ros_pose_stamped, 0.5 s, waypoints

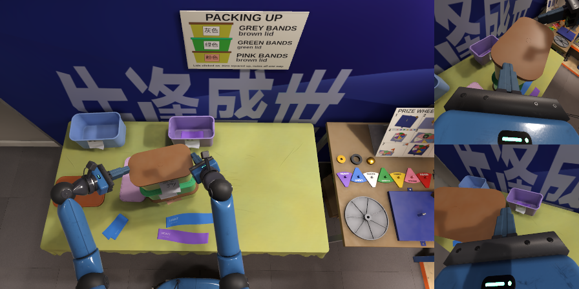R 709 -34 1196, 70 45 -56, 54 -84 0, 0. L 650 223 1198, 52 -69 -50, -79 -61 2, 0. Base. Camera 332 -127 2247, 38 1 -93, 2 -100 0
right_pose: {position: {x: 0.7086, y: -0.0343, z: 1.1959}, orientation: {x: -0.847, y: -0.246, z: -0.452, w: 0.133}}
right_gripper: {position: 0.0000}
left_pose: {position: {x: 0.6498, y: 0.2227, z: 1.1980}, orientation: {x: 0.779, y: -0.379, z: 0.444, w: 0.228}}
left_gripper: {position: 0.0000}
base: {forward: 0.0000, left: 0.0000, turn_left: 0.000}

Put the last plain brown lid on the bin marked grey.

right_pose: {position: {x: 0.7093, y: -0.0281, z: 1.1885}, orientation: {x: -0.854, y: -0.252, z: -0.433, w: 0.137}}
left_pose: {position: {x: 0.6512, y: 0.2188, z: 1.1893}, orientation: {x: 0.786, y: -0.382, z: 0.428, w: 0.232}}
base: {forward: 0.0006, left: -0.0002, turn_left: 0.000}
